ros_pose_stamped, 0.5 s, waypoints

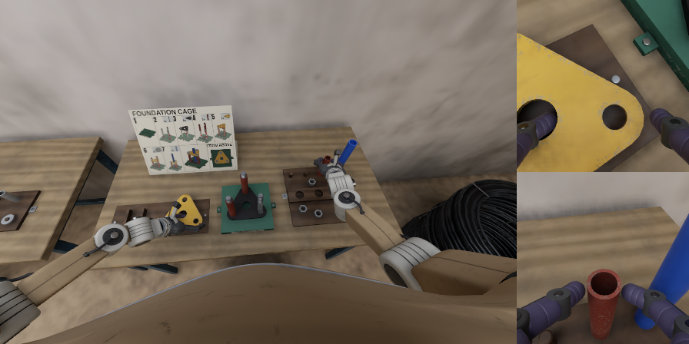R 536 -337 119, 81 -22 -54, -26 -96 0, 31, tips 0 -24 146, 0 24 147. L 356 233 26, 39 -35 -85, -50 -86 12, 80, tips 0 49 146, 0 -48 146. Base. Head -5 57. Camera 84 -6 774, 54 -5 -84, -9 -100 0
right_pose: {position: {x: 0.5357, y: -0.3369, z: 0.1187}, orientation: {x: 0.871, y: -0.116, z: 0.474, w: 0.064}}
right_gripper: {position: 0.0310}
right_thumb: {thumb_x: 0.0000, thumb_y: -0.0235, thumb_z: 0.1461}
right_index: {index_x: 0.0000, index_y: 0.0240, index_z: 0.1469}
left_pose: {position: {x: 0.3558, y: 0.2325, z: 0.0256}, orientation: {x: 0.932, y: -0.236, z: 0.243, w: 0.127}}
left_gripper: {position: 0.0799}
left_thumb: {thumb_x: 0.0000, thumb_y: 0.0487, thumb_z: 0.1458}
left_index: {index_x: 0.0000, index_y: -0.0478, index_z: 0.1464}
base: {forward: 0.0000, left: 0.0000, turn_left: 0.000}
head: {pan: -0.088, tilt: 0.996}

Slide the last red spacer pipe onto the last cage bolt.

right_pose: {position: {x: 0.5356, y: -0.3368, z: 0.1187}, orientation: {x: 0.871, y: -0.116, z: 0.473, w: 0.064}}
right_gripper: {position: 0.0060}
right_thumb: {thumb_x: 0.0000, thumb_y: 0.0052, thumb_z: 0.1343}
right_index: {index_x: 0.0000, index_y: -0.0142, index_z: 0.1285}
left_pose: {position: {x: 0.3561, y: 0.2327, z: 0.0231}, orientation: {x: 0.932, y: -0.235, z: 0.246, w: 0.124}}
left_gripper: {position: 0.0779}
left_thumb: {thumb_x: 0.0000, thumb_y: 0.0457, thumb_z: 0.1458}
left_index: {index_x: 0.0000, index_y: -0.0448, index_z: 0.1464}
base: {forward: 0.0005, left: 0.0000, turn_left: -0.001}
head: {pan: -0.089, tilt: 0.994}
